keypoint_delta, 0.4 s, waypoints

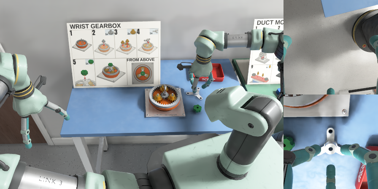R 240 750 752, 0 100 0, 49 0 87, 41, tips 0 -29 147, 24 14 147, -24 14 147. L -342 626 460, 0 100 0, 95 0 31, 142, tips 0 82 147, 71 -41 147, -71 -41 147. Camera 803, -1 73 68, 100 1 0

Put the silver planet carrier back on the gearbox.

R500533499505499509495499493t500505500i495497500m504497500 L500500500
